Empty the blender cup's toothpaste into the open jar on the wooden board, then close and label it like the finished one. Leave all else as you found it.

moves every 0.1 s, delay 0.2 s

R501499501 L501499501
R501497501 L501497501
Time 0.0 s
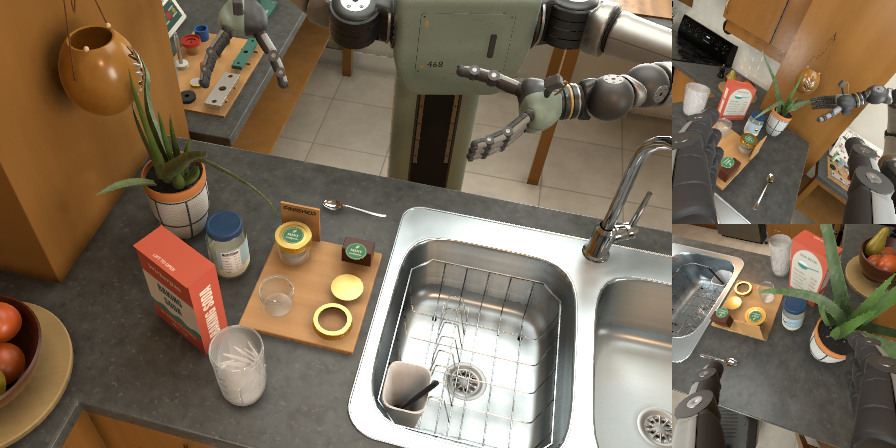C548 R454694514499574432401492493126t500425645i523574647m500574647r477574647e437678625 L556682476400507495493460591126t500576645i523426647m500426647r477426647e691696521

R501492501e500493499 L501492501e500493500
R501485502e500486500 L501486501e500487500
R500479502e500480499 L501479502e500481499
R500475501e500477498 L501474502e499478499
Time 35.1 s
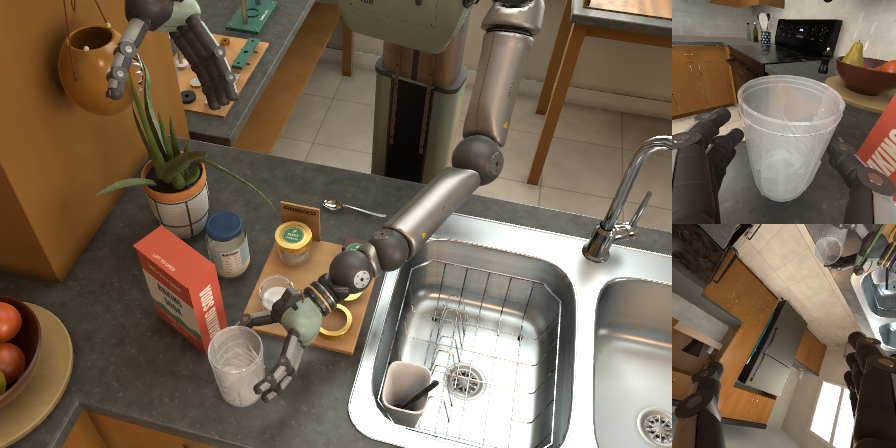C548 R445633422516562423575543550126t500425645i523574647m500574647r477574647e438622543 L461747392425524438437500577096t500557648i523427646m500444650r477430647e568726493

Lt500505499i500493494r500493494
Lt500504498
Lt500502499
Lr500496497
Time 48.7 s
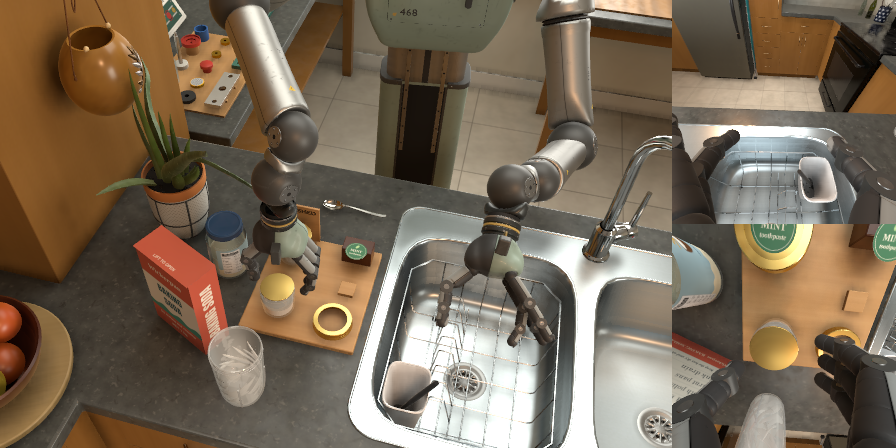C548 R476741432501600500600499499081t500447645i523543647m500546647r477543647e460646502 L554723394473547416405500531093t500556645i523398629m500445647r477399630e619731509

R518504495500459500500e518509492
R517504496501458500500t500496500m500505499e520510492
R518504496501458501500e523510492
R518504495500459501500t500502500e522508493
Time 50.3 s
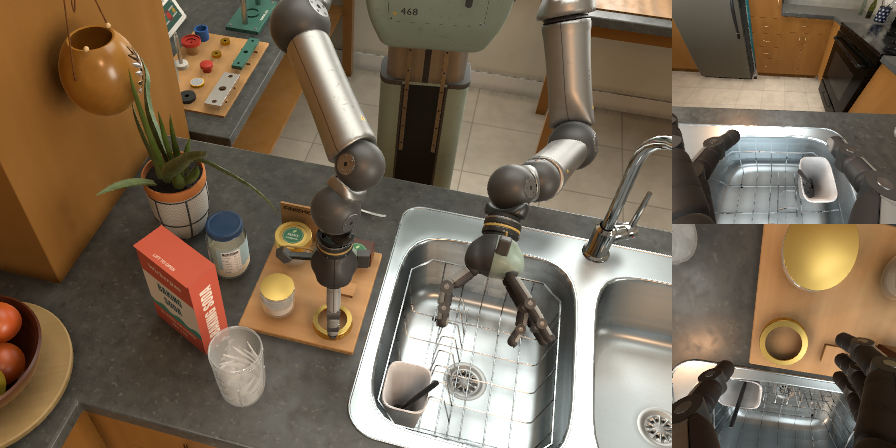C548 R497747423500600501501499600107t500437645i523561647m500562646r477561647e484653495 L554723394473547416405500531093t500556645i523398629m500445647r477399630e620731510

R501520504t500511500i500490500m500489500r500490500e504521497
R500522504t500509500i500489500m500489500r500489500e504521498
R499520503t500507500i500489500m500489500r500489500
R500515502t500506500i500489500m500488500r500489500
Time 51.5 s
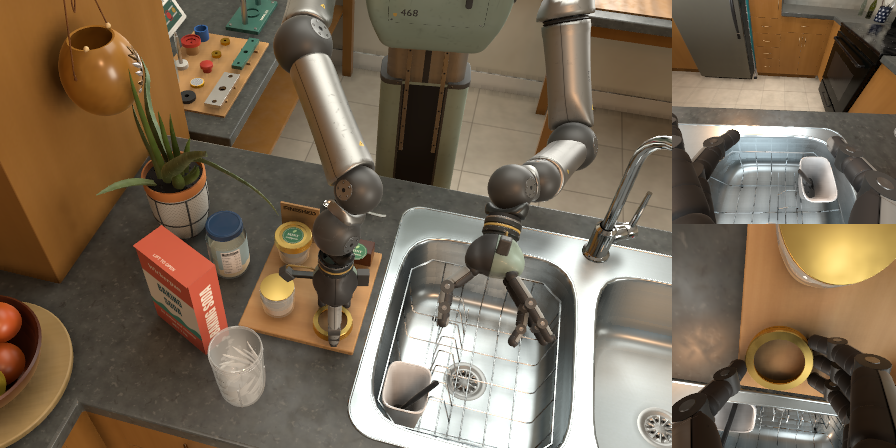C548 R497760424500600501501499600070t500451645i523534647m500538646r477532647e484662494 L554723394473547416405500531093t500556645i523398629m500445647r477399630e619731509

R500499503500499500500t500509500i500496500m500493500r500497500 L499499502500501500500
R499493503500495500500i500495499m500492499 L491503507500504501500
R499484502500489500500 L481508513499509502500
R499473502500483500500e502488501 L470512520499515503500e493508510
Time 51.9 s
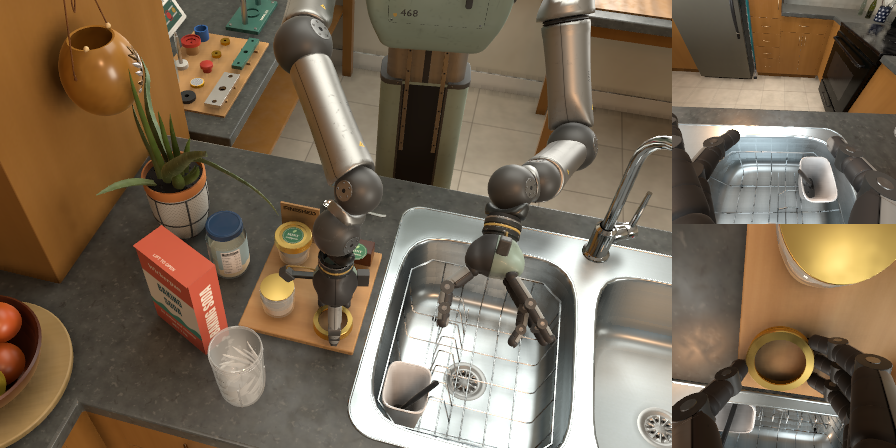C548 R497760424500600501500499600068t500453645i523534647m500538647r477532646e484662494 L554723394472547416405500532093t500556645i523398629m500445647r477399630e619731509

R499466503500478500500e501483501 L462516525498519503500e493508510
R493469505500473501500 L459518527498521504500e494507509
R487475507501468501500 L458518527497522505500
R480482508501465500500e487486504 L458519527497522505500
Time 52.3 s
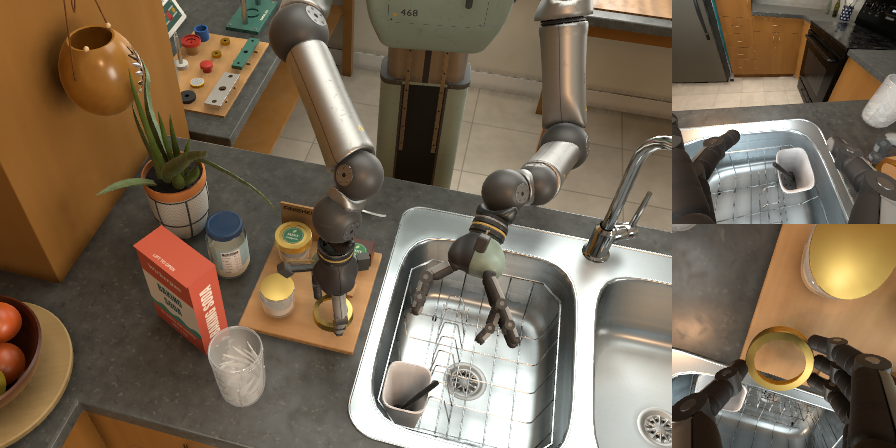C548 R497750424500600501477499597067t500453645i523533647m500538647r477531646e483655495 L542729401454544423413497550093t500556645i523398629m500445647r477399630e617735514

R477488509501464500500e481492505 L458519527497521505500
R475492510501464500500e480495505 L457519527496521505500
R476493509501464500500e483497505 L457519527495521506500
R476494509501464500500e483496506 L458519526495521506500
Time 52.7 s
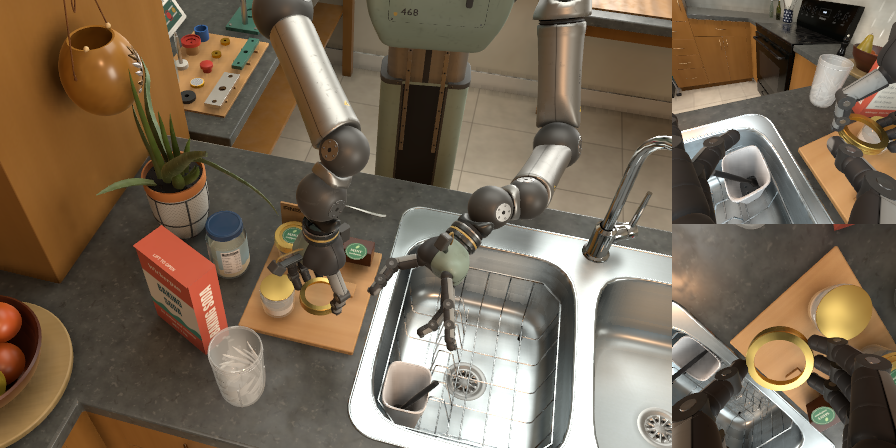C548 R490742427499600501433499574067t500453645i523533647m500538647r477531646e475647497 L523737413430537440433495574093t500556645i523398629m500445647r477399630e614737517

R476496509501464501500e484497506 L459518526496520506500
R476496509501464501500e485497506 L459517525495519507500
R478498509501466501500e486500505 L460518525495519508500
R482500508501471500500e489501504 L466514521495516506500
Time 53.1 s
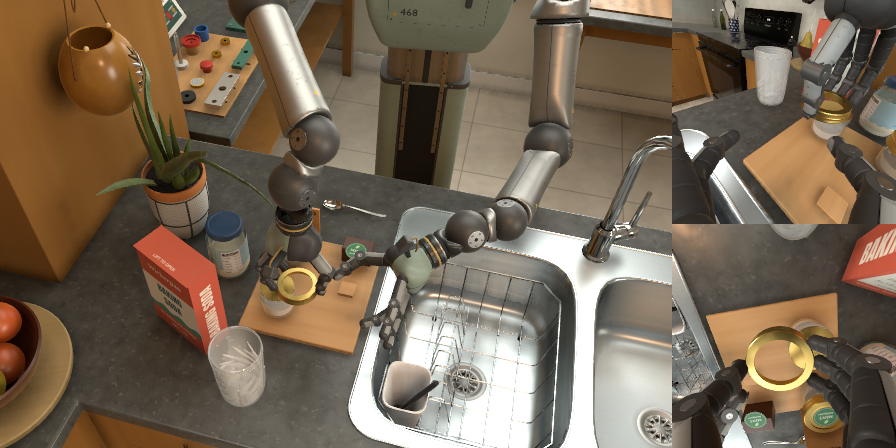C548 R479740430499600500404499529067t500453645i523533647m500538647r477531646e466644500 L504745425411527462460496591093t500556645i523398629m500445647r477399630e609736515

R487500505501479500500 L477509515497511504500
R494499504500489501500 L489505509499506503500
hold
R501498502500500500500
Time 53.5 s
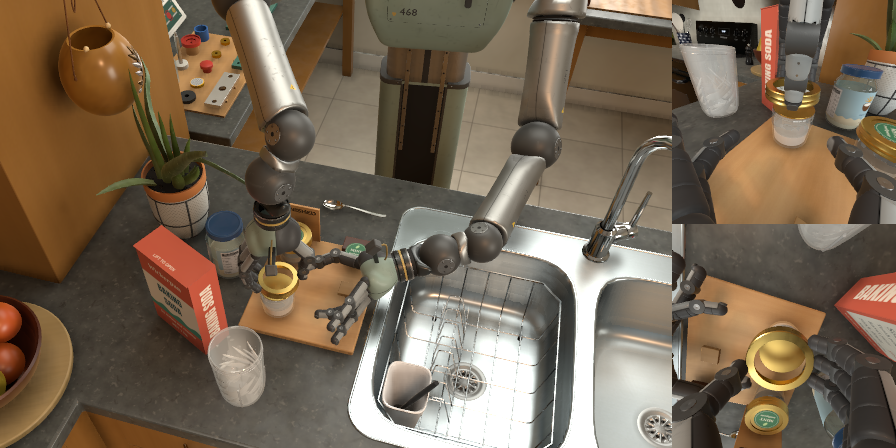C548 R472740432499600500401499490067t500453645i523533647m500538647r477531646e460643503 L490751433403517480480500598093t500556645i523398629m500445647r477399630e601731509

hold
R501500501500500500500
hold
hold
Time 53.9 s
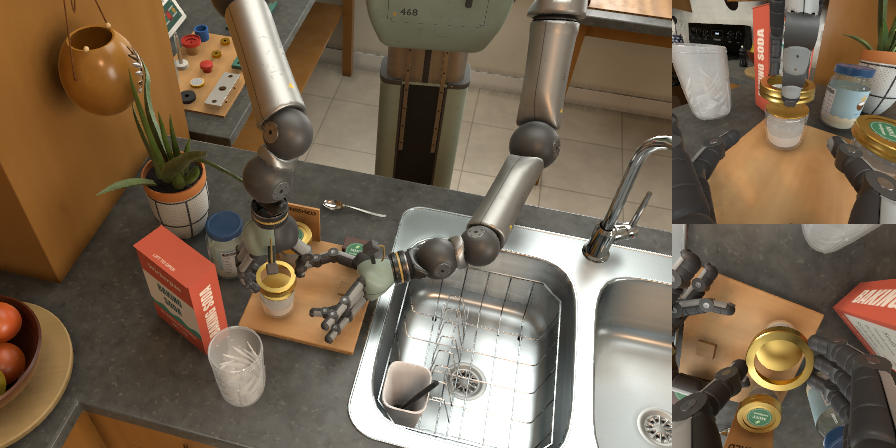C548 R471740433499600500401499484067t500453645i523533647m500538647r477531646e459642503 L488752434402515484484500599093t500556645i523398629m500445647r477399630e600730509

L502499501
L503499500
R502499502
hold
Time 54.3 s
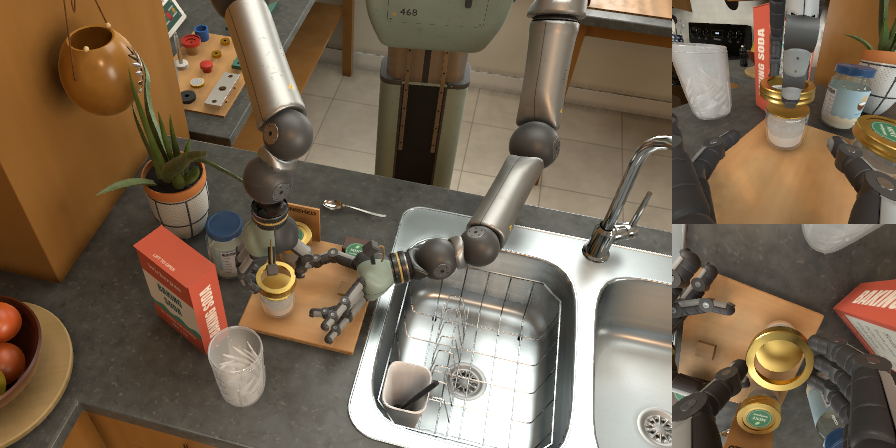C548 R471740433499600500401499483067t500453645i523533647m500538647r477531646e460643503 L488752434403515484483499599093t500556645i523398629m500445647r477399630e600730509

hold
L500499501
L492502500t500496500m500503500
L483506499t500493500m500507500
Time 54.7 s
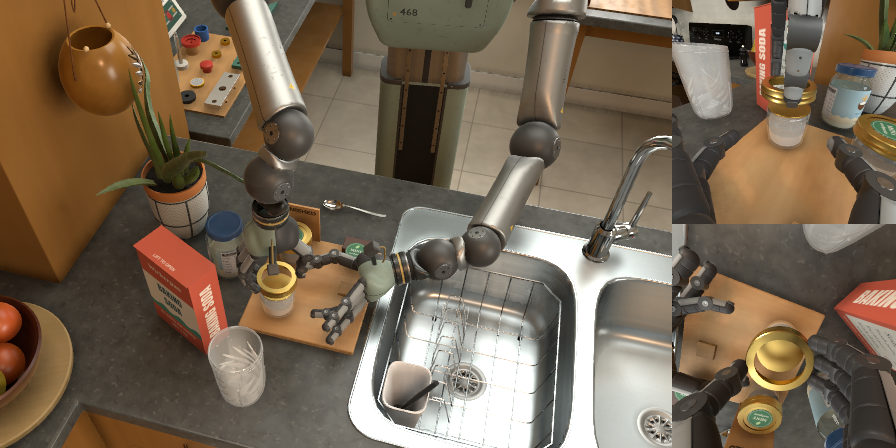C548 R471740433499600500401499483067t500453645i523533647m500538647r477531646e460643503 L489752434403515484483499599093t500556645i523398629m500445647r477399630e600730509

L474509497t500490500m500510500
L471509496t500490500m500511500
L473506497m500512500
L480503498t500494500m500512500
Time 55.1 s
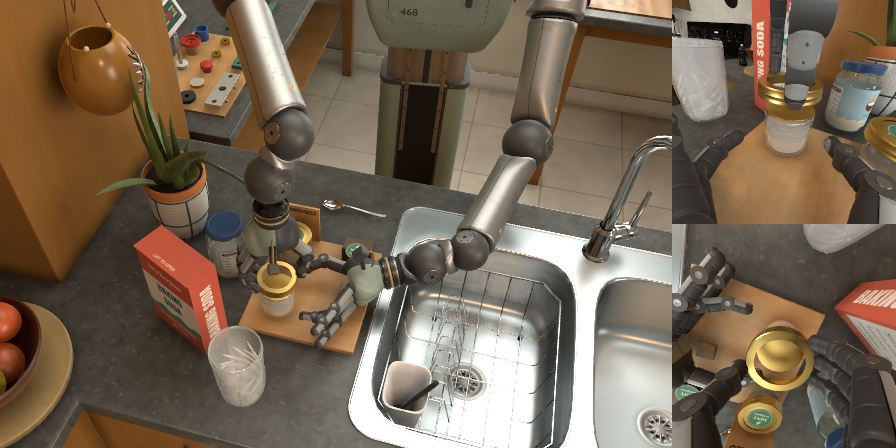C548 R471740433499600500401499483067t500453645i523533647m500538647r477531646e460643503 L482755433402515484484499599081t500550645i523398629m500451647r477399630e594726506

R501498502 L491500499t500495500m500512500
Lt500504500m500505500
L502498502t500506500m500505500
Lt500491499i500502501m500512497r500500499
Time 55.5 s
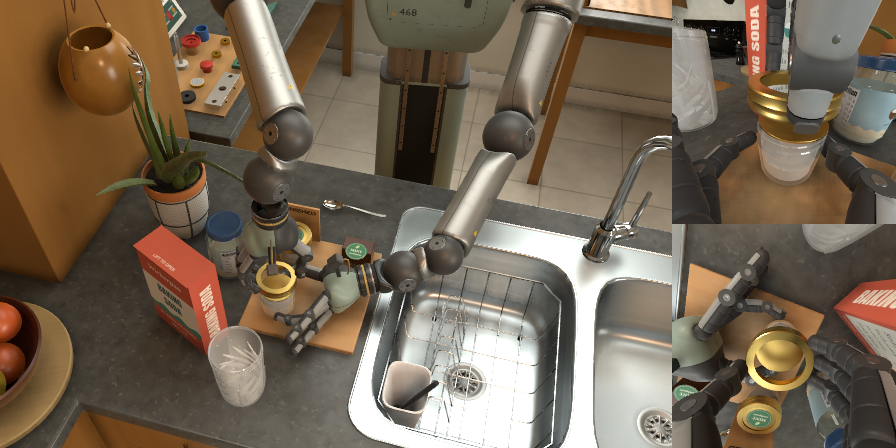C548 R471740433499600500401499483067t500453645i523533647m500538647r477531646e459643503 L472757431402515484484500599061t500544645i523398629m500465647r477399630e583718502

Lt500476497i500504504m500529491r500502502
Lt500465492i500506505m500541481r500505504
Li500506505m500541481r500506505
Lt500467491i500506505m500543480r500507505
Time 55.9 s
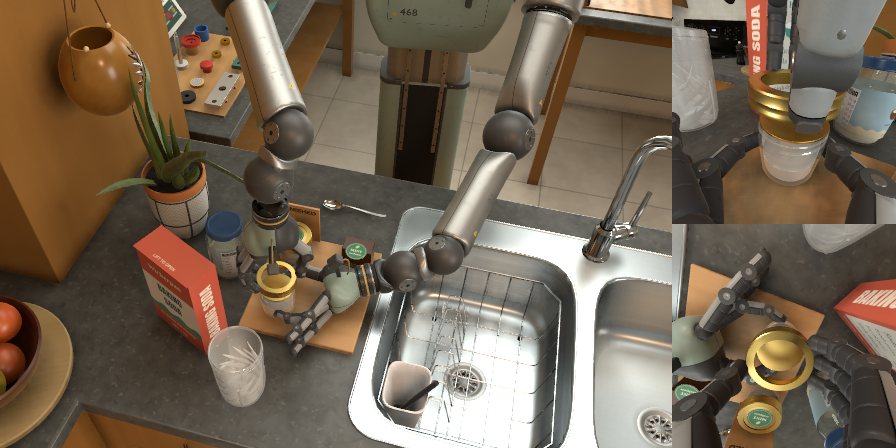C548 R471740433499600500401499483067t500453645i523533647m500538647r477531646e460642503 L473757431403515484483500599054t500543645i523400631m500471646r477401632e583718502

L502497503i500506505r500507505
L503497503i500507505
Lt500468492i500505503r500506503
hold
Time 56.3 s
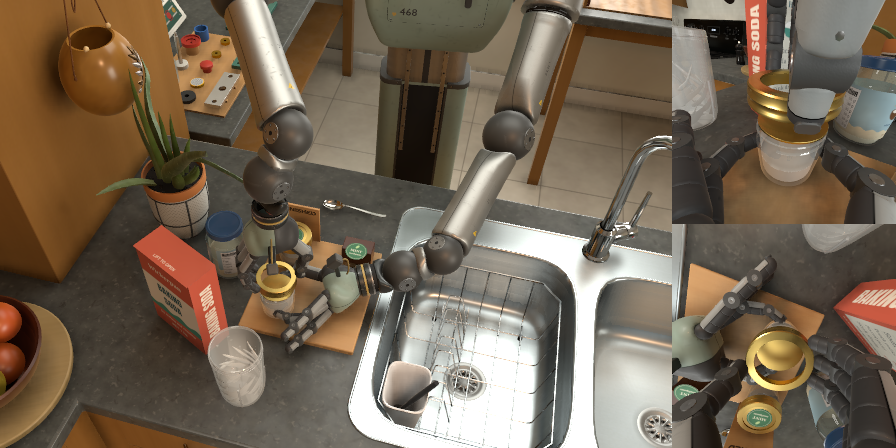C548 R471740433499600500401499483067t500453645i523533647m500538647r477531646e459643503 L473757431403516484483500599052t500541644i523406636m500471646r477408638e583718502

Li500503502r500505503
Li500506503r500506503
R502501502t500514499i500494500m500490499r500494499
R502506503t500522497i500490498m500486498r500490498
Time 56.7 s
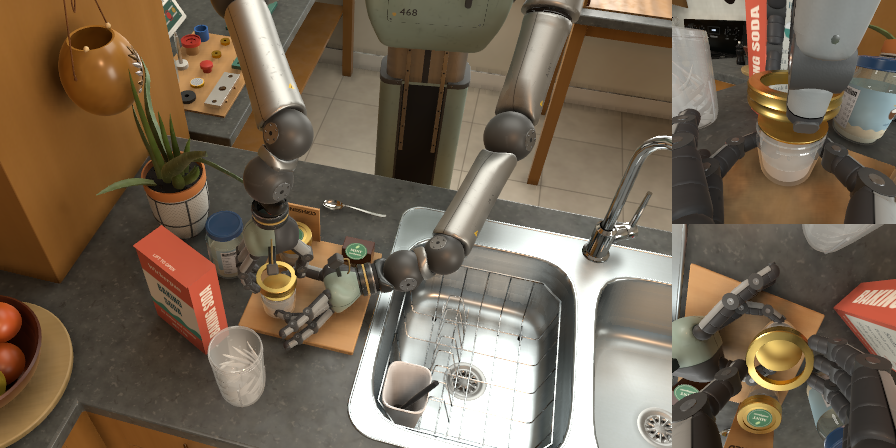C548 R471740433499600500401499483067t500453645i523533647m500538647r477531646e459642503 L473757431403515484483500599052t500541644i523411640m500471646r477414641e584718502

R503511503t500524497i500489498m500485498 Li500504502r500504502
R503512503t500524497i500488498m500484498r500490498 Li500505502
R503511503m500484497
R501508502
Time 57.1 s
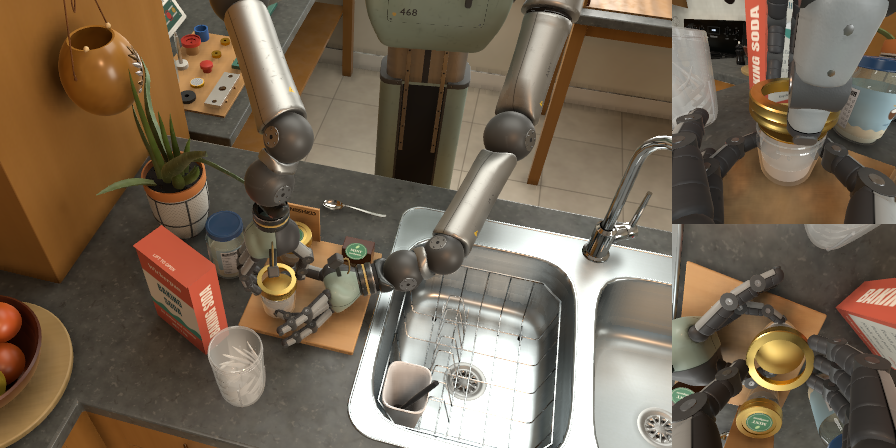C548 R471742433499600500401499484066t500454645i523533647m500538647r477530646e459644503 L473757431403515484483500599052t500541644i523417643m500471646r477419644e584718502

R501505502
R501502502
R501502502500505500500
R501502502500514500500
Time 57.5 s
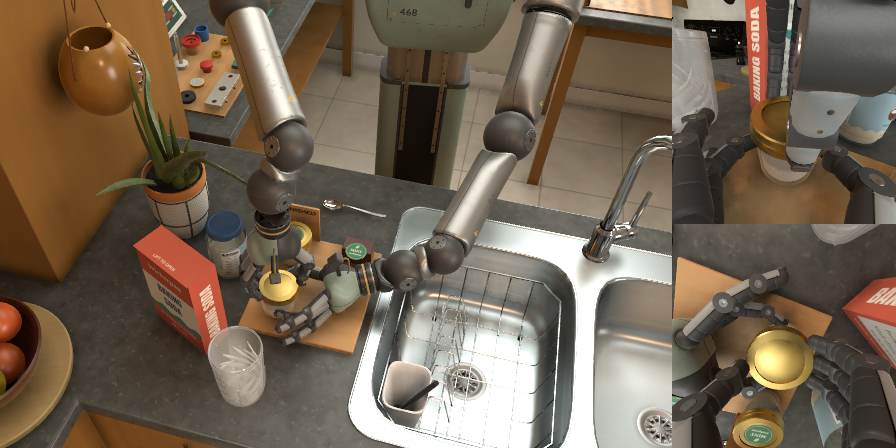C548 R471747433499600500401499484065t500454645i523533647m500537646r477529646e459646503 L473757431403515484483500599052t500541644i523422645m500471646r477422645e584718502

R501502502499528500500
R502502503499543500500
R502502503500552500500
R503503503500554500500
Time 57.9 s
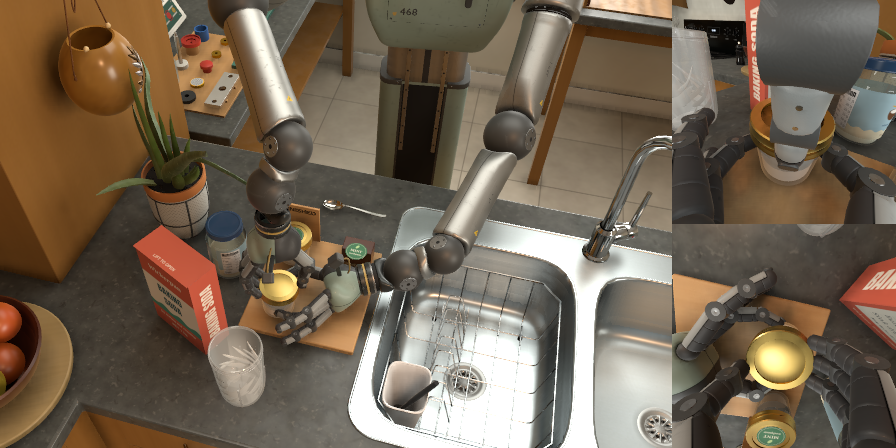C548 R471747434499600500400499498065t500454645i523533647m500537646r477529646e458648503 L473757431403515484484500599052t500540644i523422645m500470646r477422645e584718502

R503502503500556501500
R503502503500556500500e505511496
R503502503500555500500e505507497
R503502502500555500500e508503496
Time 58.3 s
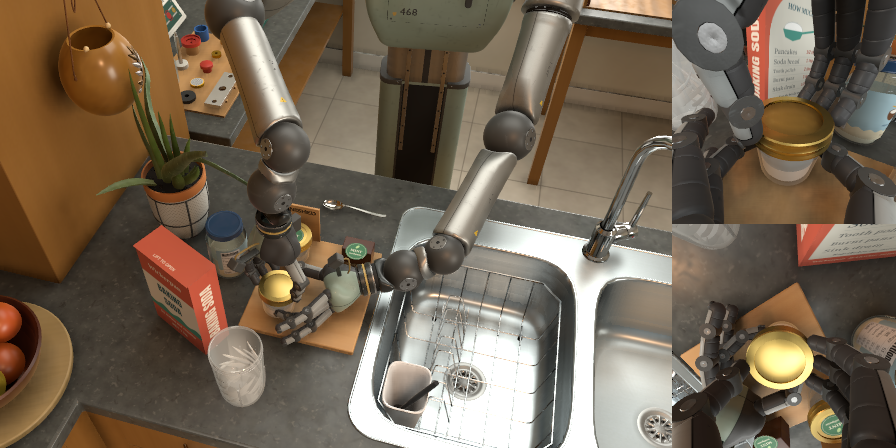C548 R472747434500600501432500574065t500454645i523533647m500537646r477529646e456653502 L473757431402515484484499599052t500540644i523422645m500470646r477422645e584718502

R503502502500556500500e508502496
R504502502500555500500
R503502502500556500500e509505495
R503502502501556499500e508504496
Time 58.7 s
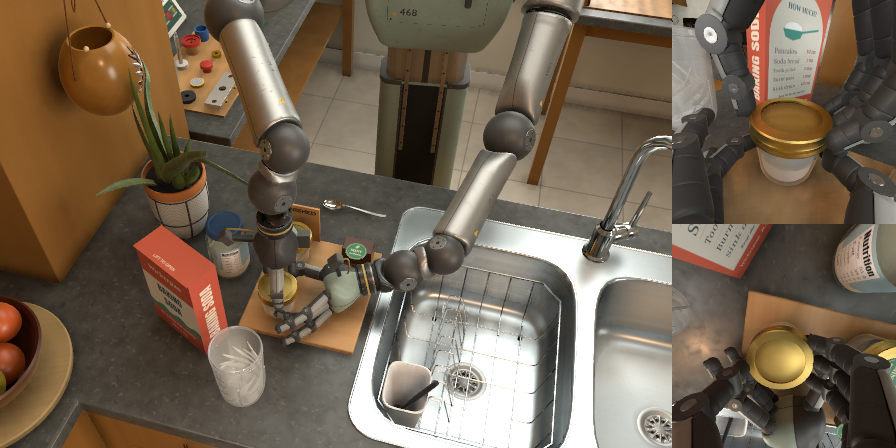C548 R472747434501600500497500600065t500454645i523533647m500537646r477529646e456653503 L473757431402515484484499599052t500540644i523422645m500470646r477422645e584718502

R503502501500555499500e508503496
R503502501500556499500e508503496 L501498502499499500500
R502502501500556499500
R502502501500555498500e505506497
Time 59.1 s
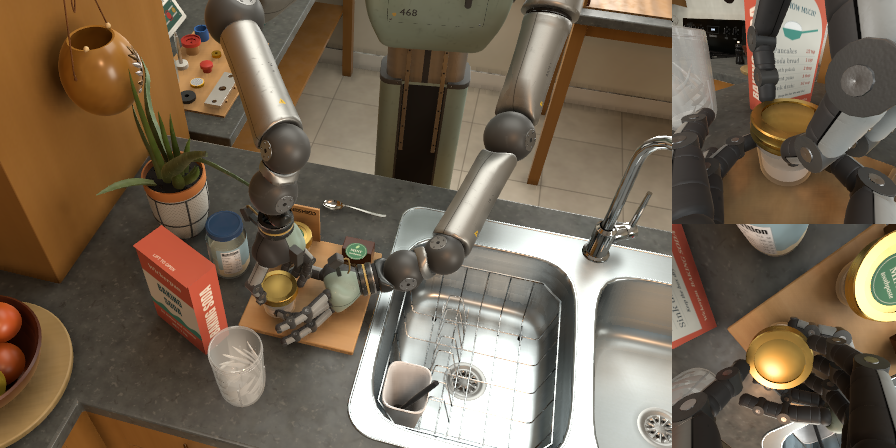C548 R473747433500600499577500564065t500454645i523532647m500537646r477529646e456654502 L473757431402516484484499599052t500540644i523422645m500470646r477422645e584719502

R502502501500555498500e505505497
R502502501499556498500e503504498
R502502501499555498500e503504498
R501502501499555498500e503505498
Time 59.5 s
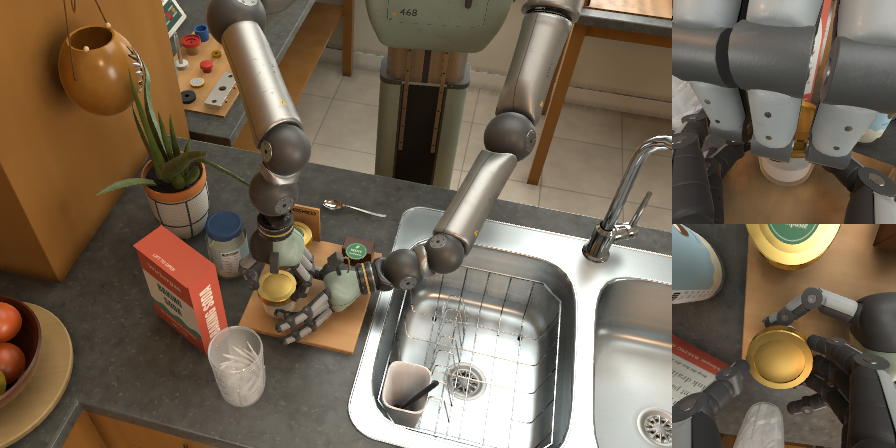C548 R473747433500600499600500498065t500454645i523532647m500537646r477529646e457654502 L473757432403516483483500599052t500540644i523422645m500470646r477422645e584719503

R501502502499555498500e501505499
R501502502498556498500e501503499
R501502502498555499500
R501502502498555499500e500502500
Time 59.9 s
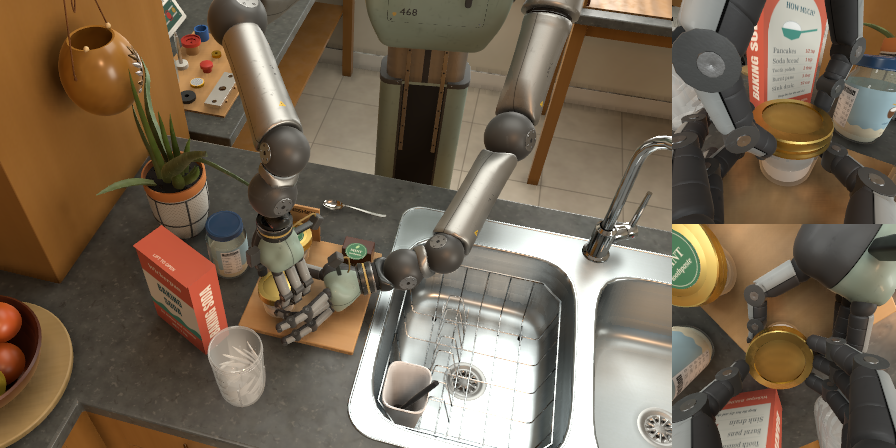C548 R472748432500600500559500420065t500454645i523532647m500537646r477529646e457655502 L473757432403516483483501599052t500540644i523422645m500470646r477422645e584720503

R501502502498555499500
R501502503498556499500
R501502503498544499500e498508500 L500498501
R501502502498522500500
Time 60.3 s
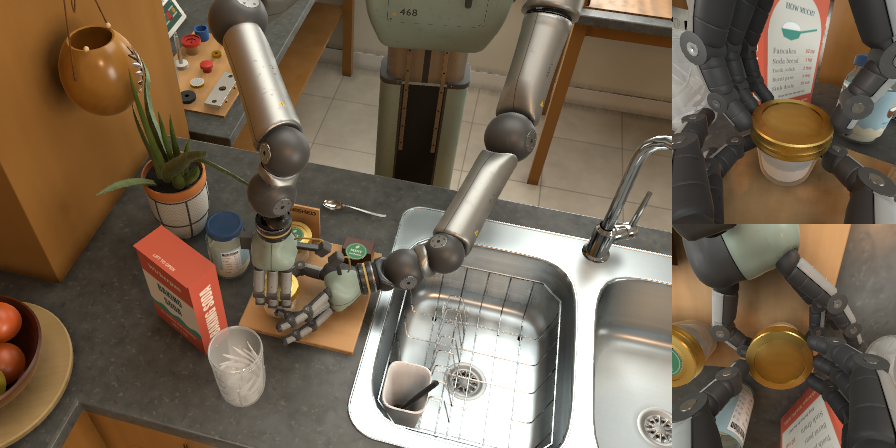C548 R472748432499600500493500400065t500454645i523532647m500537646r477529646e458655502 L473757432403515483483501599052t500540644i523422645m500470646r477422645e585720503

R502502502498506500500
hold
R501502501
Rt500512499i500494499m500492499r500495499
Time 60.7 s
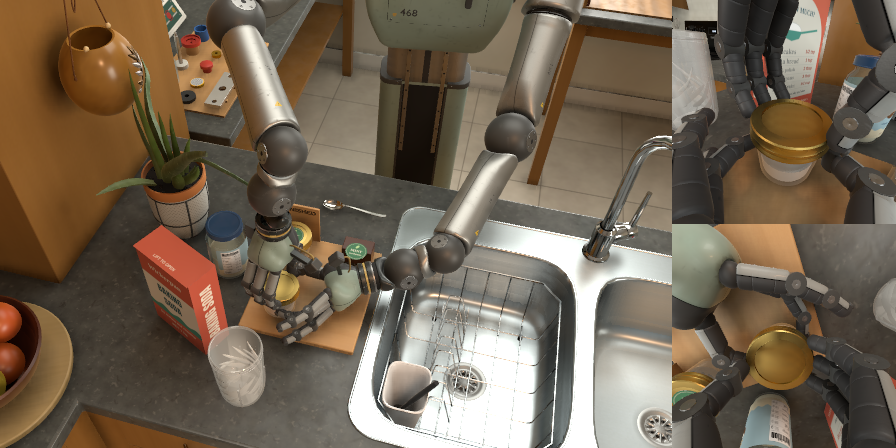C548 R472748433499600500446499416065t500454645i523532647m500537646r477529646e456657502 L473757432403515483483501599052t500540644i523422645m500470646r477422645e585720503

Rt500500501i500499500m500500501r500500501
R502501501t500499500i500501500m500501500r500501500
R502499502
R502498502500494500500t500499500i500501500m500500499r500500499
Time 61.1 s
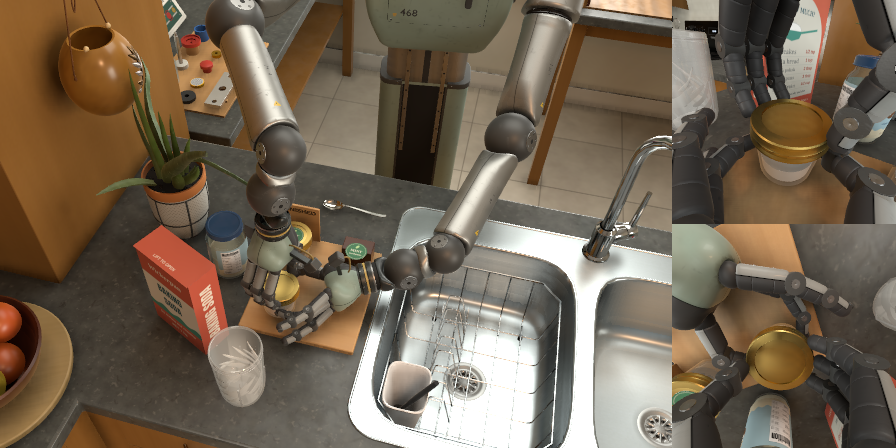C548 R471748433500600499446499416067t500454645i523533647m500538647r477530646e456657502 L473757432403515483483501599052t500540644i523422645m500470646r477422645e585720503

R502497501500483500500m500500499r500500499e506493498
R502496501500469501500t500495500i500504500m500504500r500504500
R503496501500457501500t500491500i500511499m500509500r500513500
R503497501501451500500t500493500i500513499m500509500r500519500
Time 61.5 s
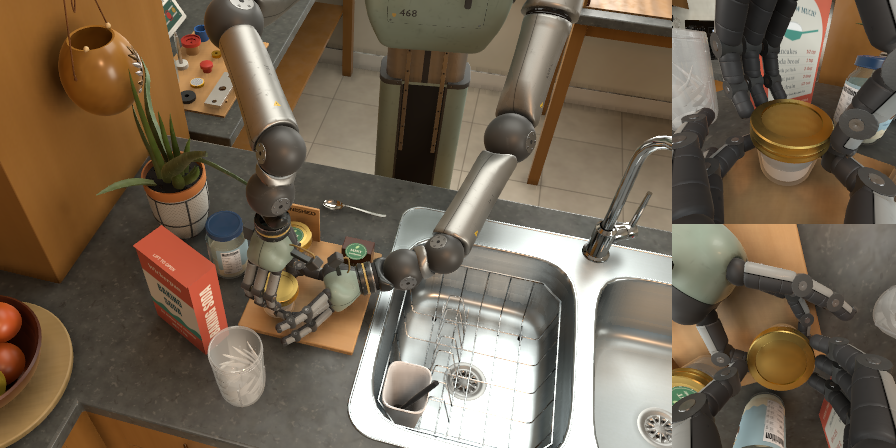C548 R471748433500600499451499413070t500452645i523535647m500540647r477532646e456655502 L473757431403515483483500599052t500540644i523422645m500470646r477422645e585720503

R502498501501449500500t500497500m500505500r500514500
R502498501501449501500t500501500i500505500r500506500
R503498501501448501500t500502500
R503498502501449500500t500503500r500499500
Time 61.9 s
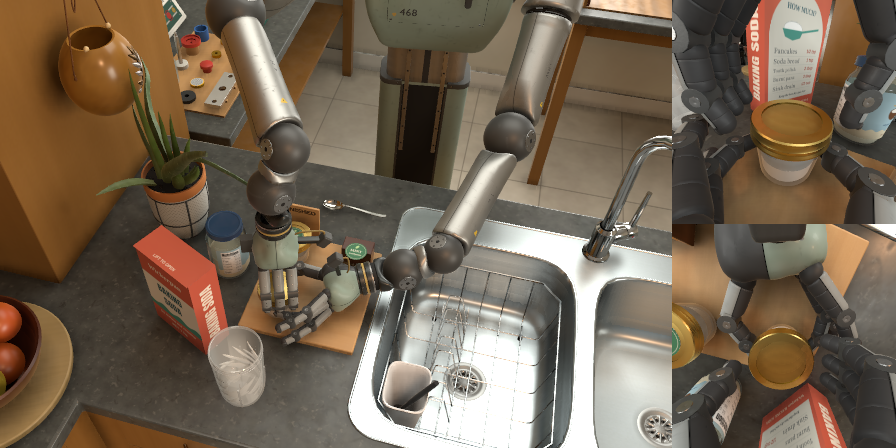C548 R472747432500600499513499401085t500446645i523545647m500548646r477546647e457651502 L473757431403516483483500599052t500540644i523422645m500470646r477422645e584720503

R503499502501449500500t500503500e505501498
R502500503500448501500t500503500
R501501503501449501500e503505498
R502501503501448501500
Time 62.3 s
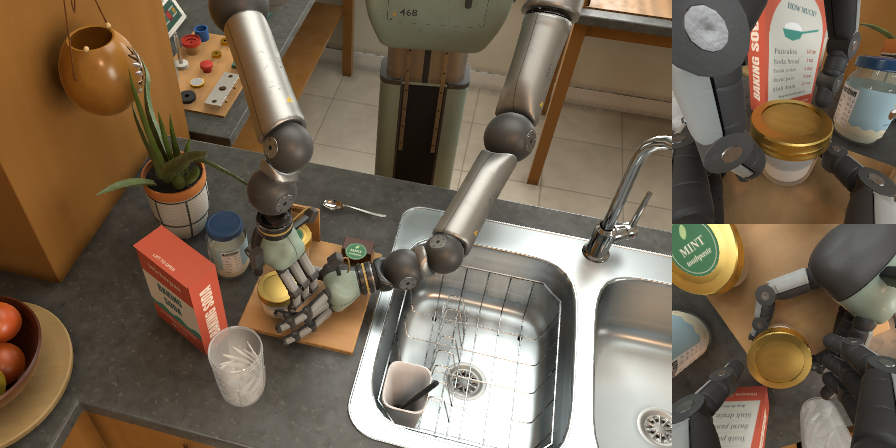C548 R473747432501600500578499438084t500447645i523548647m500549646r477549646e459648502 L473757431403516483483500599052t500540644i523422645m500470646r477422645e584720503

R502502503501449500500e504505497
R502501503501453500500e504506497
R501502503501460501500
R501502503500473501500
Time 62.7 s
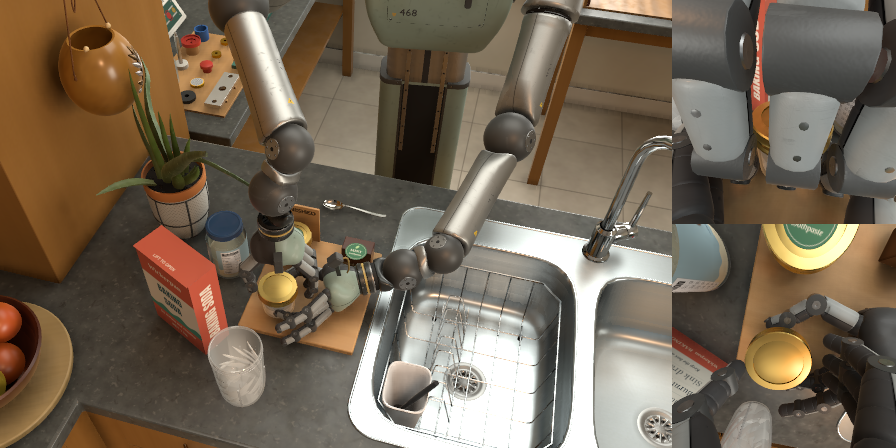C548 R473748433501600500598499519082t500449645i523548647m500549646r477549646e459648502 L473757431403516483483500599052t500540644i523422645m500470646r477422645e584720503

R501500502500487500500t500501500
hold
hold
hold
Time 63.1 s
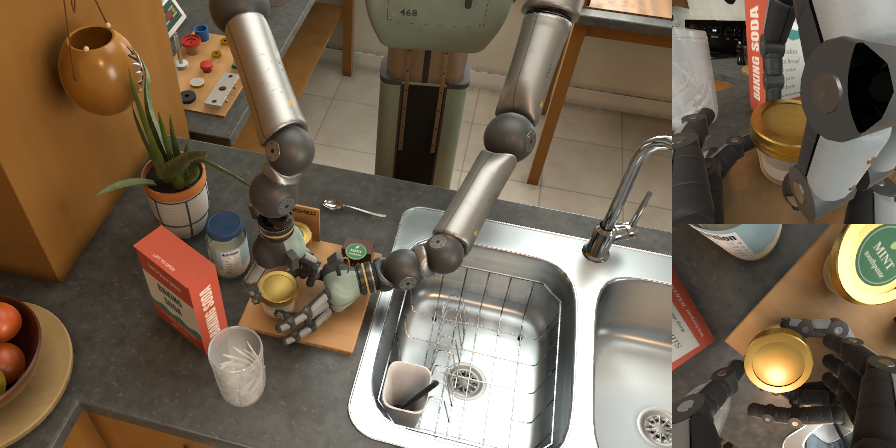C548 R473749433501600501582499557082t500449645i523548647m500549646r477549646e459648502 L473757431403516483483500599052t500540644i523422645m500470646r477422645e584720503

Rt500503500i500497500m500496500r500496500
Rt500507500i500493500m500493500r500493500
Rt500500501i500490500m500490500r500490500
Rt500499500i500489500m500489500r500489500
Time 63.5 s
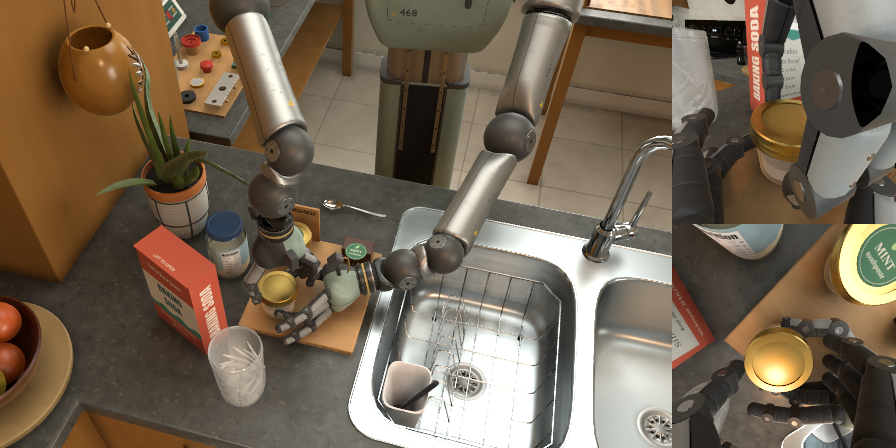C548 R473749433501600501582498557081t500450645i523548647m500548647r477548646e459648502 L473757431403516483483500599052t500540644i523422645m500470646r477422645e584720503

Rt500501500i500501500m500499500r500499500
Rt500511500i500499500m500499500r500499500
Rt500521498i500495499m500495499r500495499
Rt500527496i500490499m500490499r500490499
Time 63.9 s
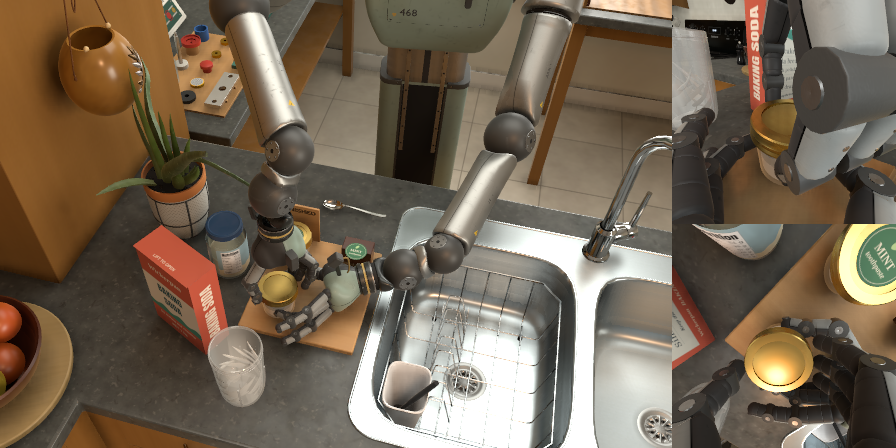C548 R473749433501600501582498557071t500450645i523538647m500538647r477538647e459648502 L473757431403516483483500599052t500540644i523422645m500470646r477422645e584720503

hold
R503499502t500528494i500487498m500480497r500489498
R503499502500506500500t500527495
R503499502500517500500
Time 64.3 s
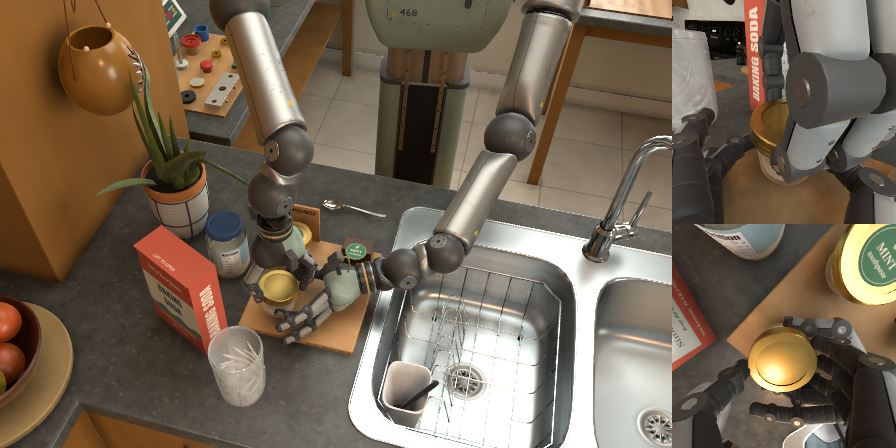C548 R473748433501600500582499557067t500456645i523536646m500541647r477534646e459648502 L473757432403515483483500599052t500540644i523422645m500470646r477422645e585720503

R503499502500528499500r500490499
R503499501499537499500
R503499501499538499500
R503499501500535499500
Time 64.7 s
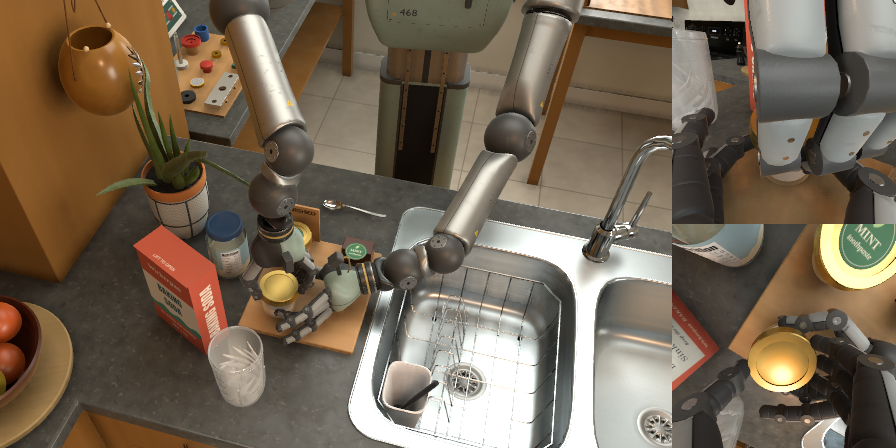C548 R473749433501600500593499537066t500457645i523535646m500540647r477533646e458650502 L473757431403515483483500599052t500540644i523422645m500470646r477422645e585720503

R503499501500532499500
R503499501500531500500
R503499502499531500500
R502499502499531499500e503503498
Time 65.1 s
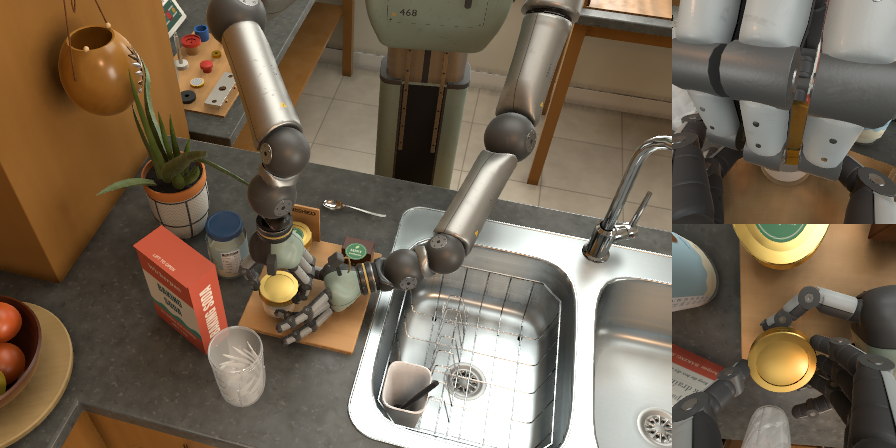C548 R473749432501600500599499486066t500457645i523535646m500540647r477533646e457654502 L473757431403515483483500599052t500540644i523422645m500470646r477422645e585720503

R502499501500531499500
R502499501500531499500
R502499501499527499500e504502498 Lm500545478
R501499502500491501500e505499498 L502498502500500500500
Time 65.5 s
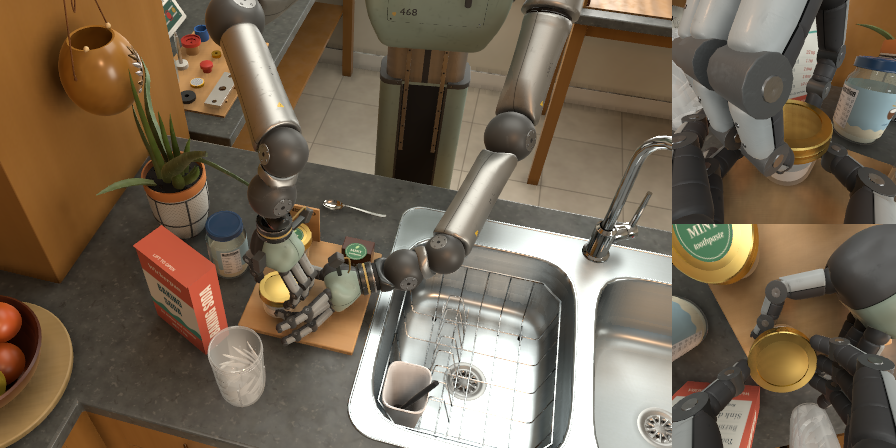C548 R472749432501600499583499444066t500457645i523535646m500540647r477533646e457655502 L473757431403515484483500599052t500539644i523422645m500470647r477422645e584719502

Lt500472493
hold
R500499501 Lt500470492m500544480
R500499501500500500500
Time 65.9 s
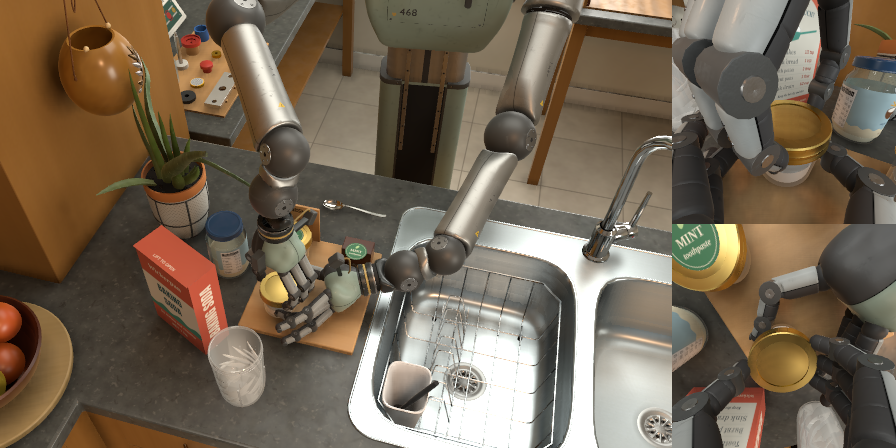C548 R473749432500600499581499442066t500457645i523535646m500540647r477533646e457655502 L473757431402515484484500599052t500540644i523422645m500470646r477422645e584718502

R501499501500501500500
R501499501500503500500 L502498503
R501498501500505500500
R500498502500506500500e505498498
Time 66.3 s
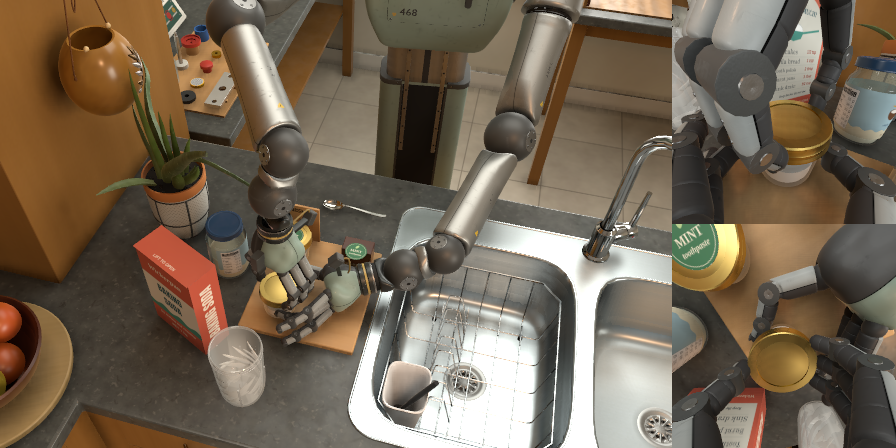C548 R472749432501600499580499440066t500457645i523535646m500540647r477533646e457655502 L473757431403515483483499599052t500540644i523422645m500470646r477422645e584719503

R500499502500507500500
R501499501500507501500 Lm500545478
R501499501500507501500
R500498501500507500500
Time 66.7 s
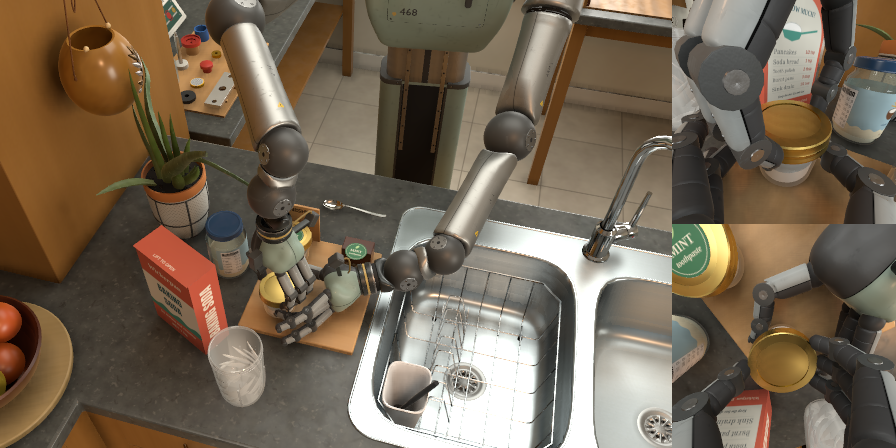C548 R472749432501600499575499434066t500457645i523534646m500540647r477533646e457655502 L473757431402515484484499599052t500539644i523422645m500469647r477422645e584718502

R500499501500506500500
hold
hold
Lt500477495m500541482
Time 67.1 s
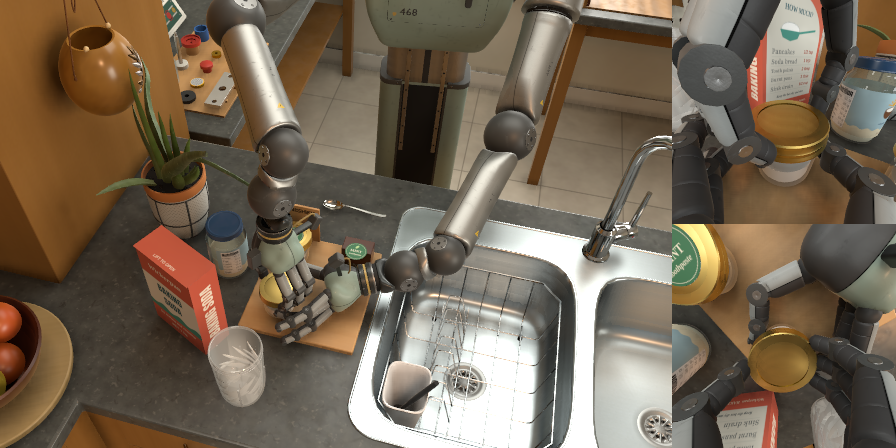C548 R472749432501600500570499429066t500457645i523534646m500540647r477533646e457655502 L473757432402515486485499599052t500538644i523422645m500468647r477422645e584717501

L503498501t500490499m500518495
Lt500501500m500500501
Lm500500499
L504498501t500501500m500500499
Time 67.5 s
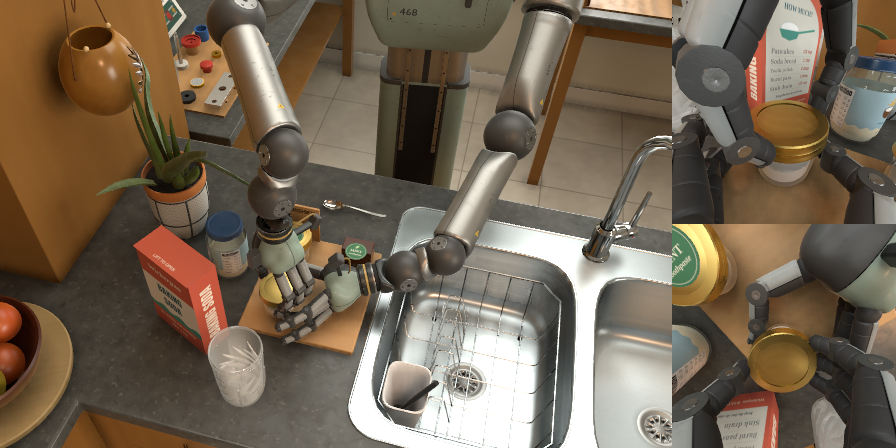C548 R472749432501600500570499428066t500457645i523534646m500540647r477533646e457655502 L473757432402516486486499599053t500538644i523422645m500467648r477422645e584717501

L506498502t500501500
R502500502 L511497503t500502500m500499500
R501501502 L518495504t500506500i500494497m500494500r500494497
R501502502 L524492505t500511501i500487493m500488499r500486492
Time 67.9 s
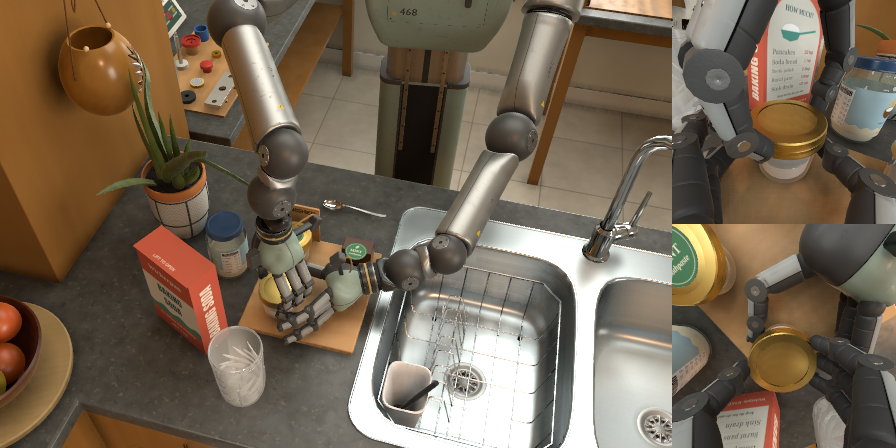C548 R472749432501600500569499427066t500457645i523534646m500540647r477533646e457655502 L474757432402515485484500599057t500540644i523422645m500465647r477422645e585720503

R501503502 L527489506t500508501i500486492m500491499r500483490
L525484506t500504501i500487492m500495499r500487491
L520483505t500499501i500489492r500488491
L512488502t500497500i500491493m500501500
